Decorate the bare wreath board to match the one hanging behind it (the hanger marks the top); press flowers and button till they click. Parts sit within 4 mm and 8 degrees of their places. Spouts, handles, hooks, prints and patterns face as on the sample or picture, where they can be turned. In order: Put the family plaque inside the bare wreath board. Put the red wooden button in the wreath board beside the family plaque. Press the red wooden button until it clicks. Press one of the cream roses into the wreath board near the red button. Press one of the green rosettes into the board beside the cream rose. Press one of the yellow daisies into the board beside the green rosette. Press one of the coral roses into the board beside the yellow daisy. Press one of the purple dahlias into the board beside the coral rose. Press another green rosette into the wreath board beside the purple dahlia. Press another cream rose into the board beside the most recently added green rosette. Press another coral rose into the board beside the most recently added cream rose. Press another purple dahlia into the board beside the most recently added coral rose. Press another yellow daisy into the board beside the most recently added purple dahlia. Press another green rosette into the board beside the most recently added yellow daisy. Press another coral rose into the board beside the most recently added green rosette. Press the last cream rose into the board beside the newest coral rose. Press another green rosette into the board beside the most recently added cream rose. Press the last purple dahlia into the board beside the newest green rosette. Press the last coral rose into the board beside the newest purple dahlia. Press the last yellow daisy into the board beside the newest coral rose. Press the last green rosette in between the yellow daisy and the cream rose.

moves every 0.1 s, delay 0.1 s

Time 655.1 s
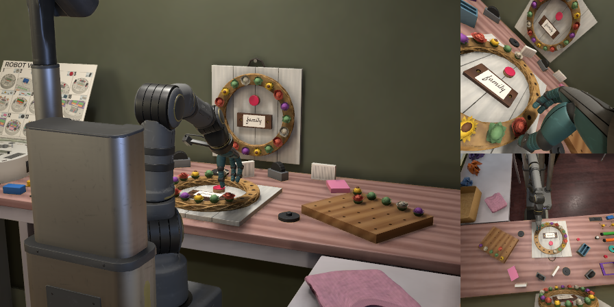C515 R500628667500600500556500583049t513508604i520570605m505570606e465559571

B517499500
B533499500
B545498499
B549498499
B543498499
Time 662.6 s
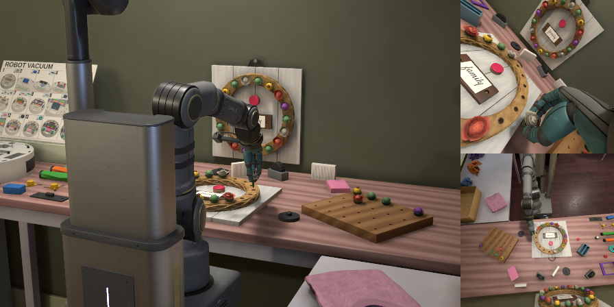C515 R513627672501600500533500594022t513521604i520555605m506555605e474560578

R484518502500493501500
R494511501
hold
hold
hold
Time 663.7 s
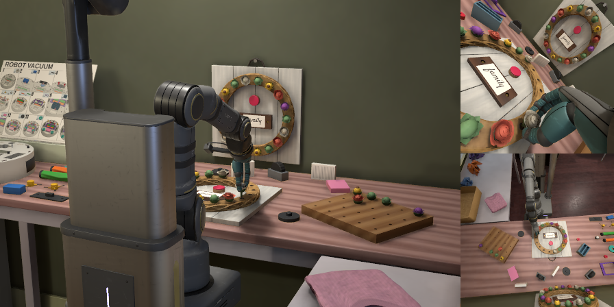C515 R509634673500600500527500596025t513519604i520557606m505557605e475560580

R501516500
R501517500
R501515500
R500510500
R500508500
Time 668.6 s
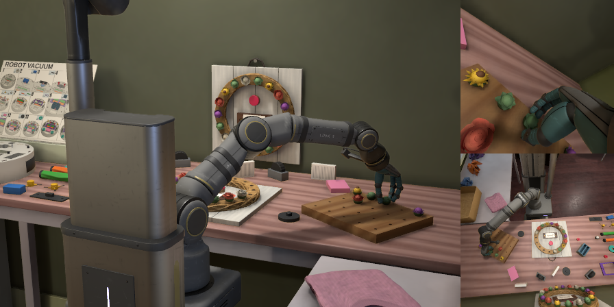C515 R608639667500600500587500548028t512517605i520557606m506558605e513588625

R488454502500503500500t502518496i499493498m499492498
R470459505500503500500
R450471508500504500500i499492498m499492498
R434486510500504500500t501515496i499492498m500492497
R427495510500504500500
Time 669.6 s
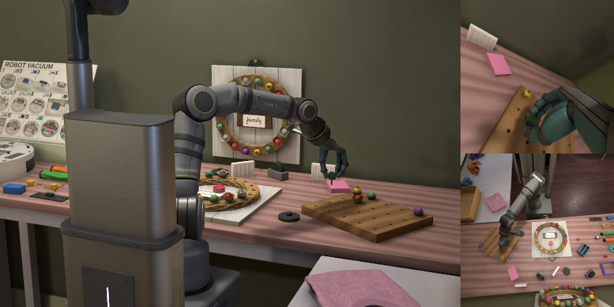C515 R565625674500600500592499539021t513522604i520556605m505555605e477567618

R425500512500504500500e456490476
R425500512500504500500e456494479
R425500512499504500500
R425500511499504500500
R427501511499504500500
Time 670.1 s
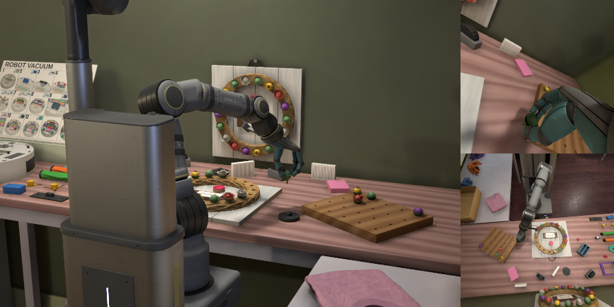C515 R535626678500600500594499534021t513522604i520556605m505555605e459564610

R436508510500504500500
R449515508500504501500
R468519505
R484517502t500513496
R495511501
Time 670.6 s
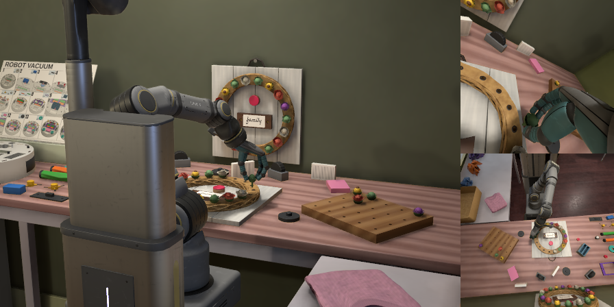C515 R515631681500600500595500530022t513522604i520556605m505556605e446568608

hold
hold
hold
hold
R501505500t501521494i499491497m500491497
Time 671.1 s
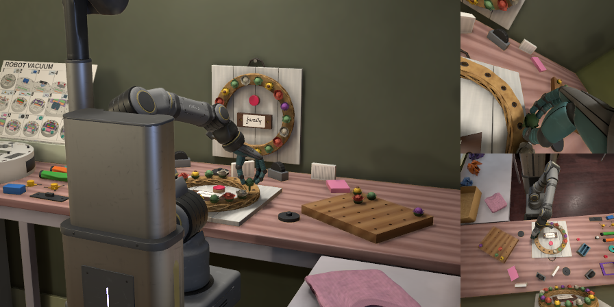C515 R515632681500600500595500530025t512519604i520556605m505556605e446568609

R501510500t502523493i499490497m500490497
R501515500
R501518500i498489497m499489496
R501518501
R501516500
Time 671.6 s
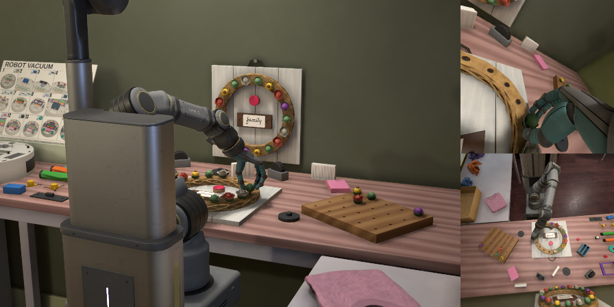C515 R515638681500600500595500530025t512519604i520557605m505557606e446569610

hold
R500507500
R500506500
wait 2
R500503500t501512498i499494499m500494499
R500498500t499500500i500499500m500499500
R501491500t500499500i500501500m500501500
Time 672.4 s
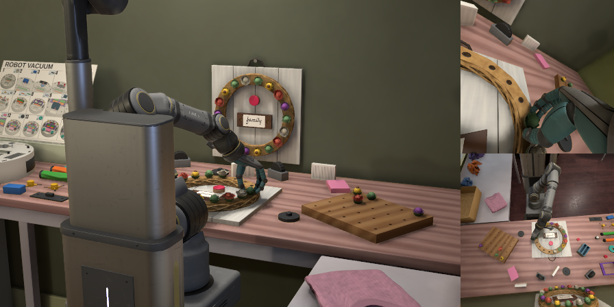C515 R515639681500600500595500530026t511519604i520557605m505557605e446569611

R504483499t500499500i500502500m500501500
R516474495500501500500t500498500i500502500m500502500
R532472489t500498500i500502500m500502500
R548479484t501493500i500508500m500509500
R558488480500501500500t501492500i500510500m500510500
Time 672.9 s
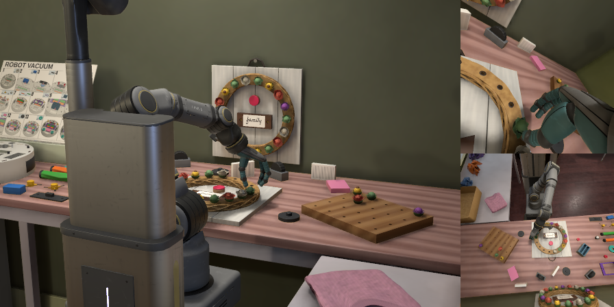C515 R521631680500600500596500529033t511515604i520560606m505560606e450567609

R564495479t501494500
R566499478t501497500
R566500478500501500500m501502499
R566500478
R566499478
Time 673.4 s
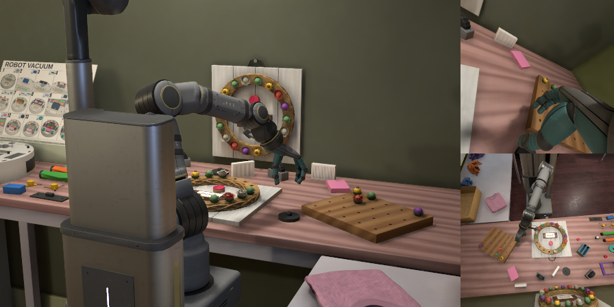C515 R546629671499600500596501528049t512508604i520570606m505570605e465564612

R567499477500501499500
R567499477
R567500477
R567500477501501500500
R567500476501502500500
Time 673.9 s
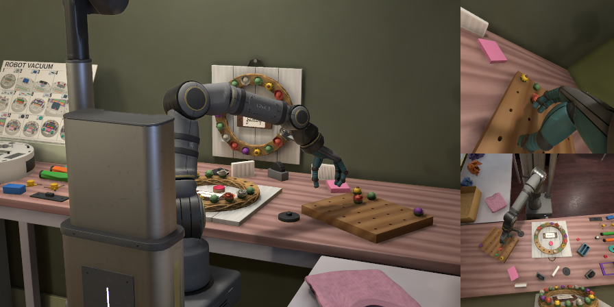C515 R572629663500600499596500528049t512508604i520570606m506571605e481567618

R567500476
R566501476
R566501476
R566501477500501499500
R566500477
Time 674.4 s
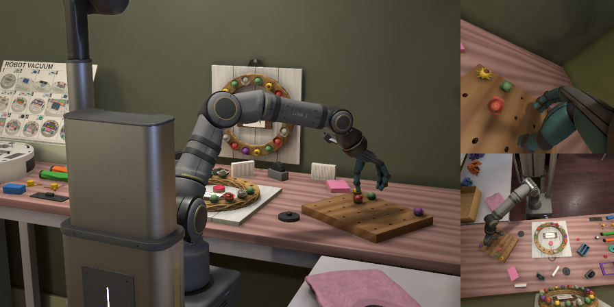C515 R598629654499600500597501526049t512508604i520570606m506571605e501576621

R565501478
R556509480501501500500
R545518484
R529521489
R516518494500501499500
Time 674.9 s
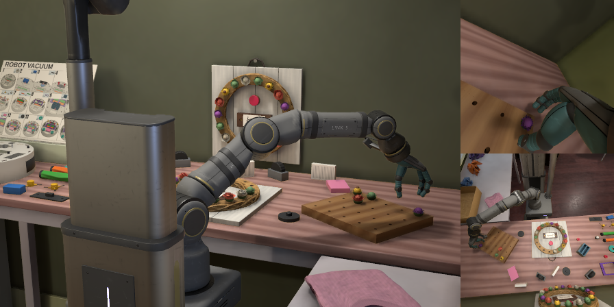C515 R621633646499600500597501525049t512508604i520570606m506571605e522592617

hold
hold
R500501501
hold
hold
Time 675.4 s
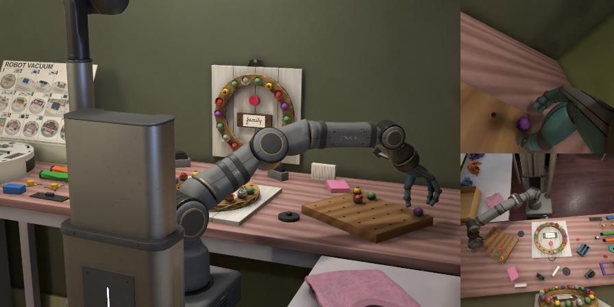C515 R624636645500600500597500524049t512508604i520570606m506571605e523593617

hold
R500507500t500506500i500495500m500495500
R500514500
R500516501i500495500m500495500
R500513501t500504500i500495500m500495500
R500507500t500504500i500494500m500495500
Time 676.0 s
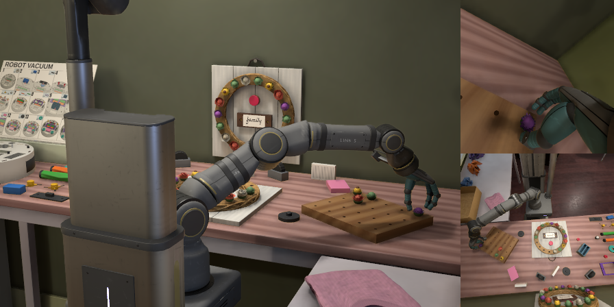C515 R624640645500600500597500524039t513514604i520564606m506565605e522594618

Rt500504500i500494500m500496500
Rt500504500i500494500m500496500
R500498500t500504500i500494500m500496500
R500491500500499500500t500499500i499499499m500496500
R499481500m500495500
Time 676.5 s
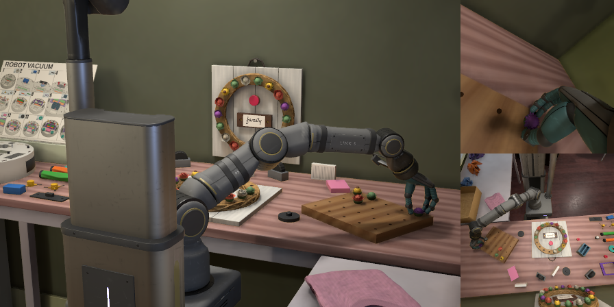C515 R624641645500600500597500524029t512517605i521557606m506559605e522594618

R496465502500497500500t501505499i499496499m500499500
R489454505500496500500t501513498i499492499m500498499
R472458512500495500500t501515497m499498498e476473505
R454471520500495500500m499496498e457460512
R440486526500494500500i499492498m500495499e443455514
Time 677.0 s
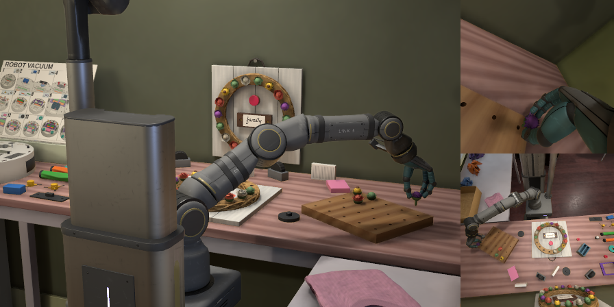C515 R619628647500600500596500529025t512519604i520556606m505558605e517586618

R434494528500494500500t501512498i499491498m500495499e440457508
R432499529500494501500t502513497i499490497m500495498e443462502
R431501529500494501500t502515496i499490497m500494498e446468496
R431501530500494501500
R432501529500494501500t502516496i499490497m500494498
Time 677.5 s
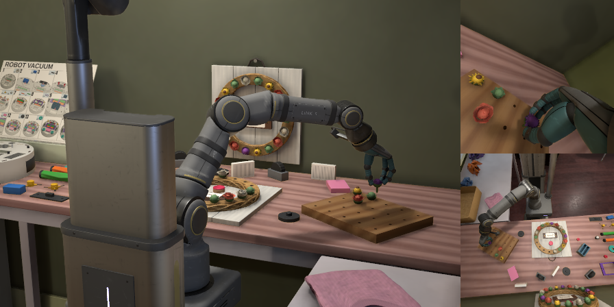C515 R593625658501600501593499536022t512521604i520555605m505556604e493571619

R432500529499494501500
R432500529499494501500
R432500530499494501500
R432501530500494501500
R432500530500494501500
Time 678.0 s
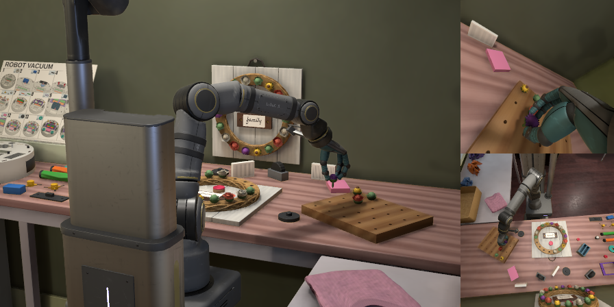C515 R565625670500600500590500544021t512521604i520554605m506556604e478564612

R432500530500494500500
R432500530500494500500
R432500530500494500500e485495485
R432500530500494501500
R434502529500494501500
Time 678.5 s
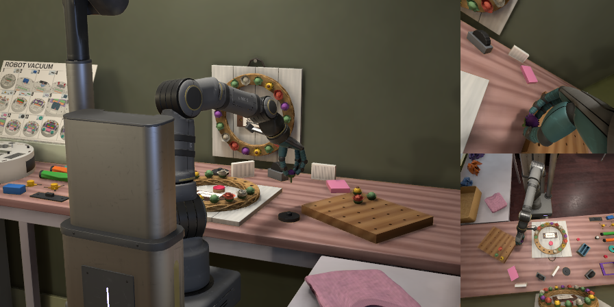C515 R538625682501600500586499551021t512521604i521554605m506556604e471561604

R442509525500495501500
R454516520500495500500t503515496i498489497
R470519513500496500500
R485517507
R495511503
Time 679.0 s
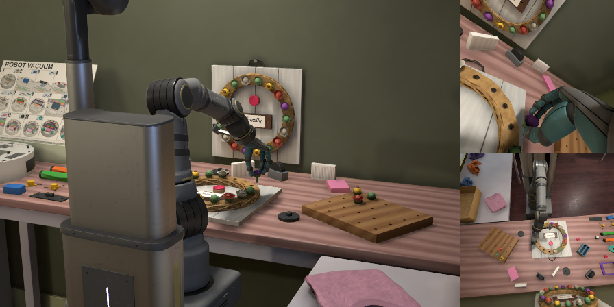C515 R518630691501600500582499557021t512521604i520554605m506555604e467562605

R499506500
hold
hold
hold
R501501501t504520494i498488496
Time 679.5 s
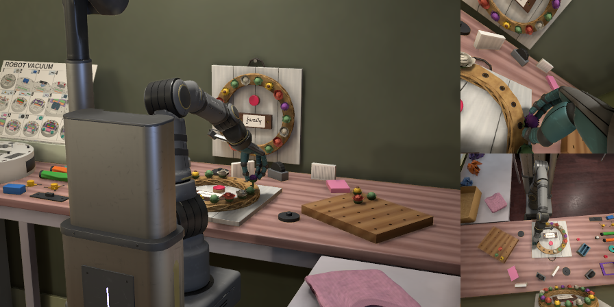C515 R518632691500600500582499557024t512519604i520555606m506556605e466562606

R502503502t504524493i497486495m499492498
R502506502
R501508501t504525492m500491497
R501512500i498485495
R500515500
